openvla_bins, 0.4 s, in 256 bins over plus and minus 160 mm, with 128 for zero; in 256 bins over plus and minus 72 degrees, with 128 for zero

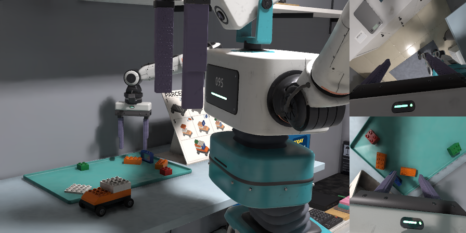R -156 111 1762, -2 98 18, -99 -4 13, 78. L 2 -34 610, -2 98 18, -27 -18 95, 128. Base. Camera 507, 2 -98 -18

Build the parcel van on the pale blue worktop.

126 164 134 128 127 129 156 128 128 128 128 128 128 255 128 128 128
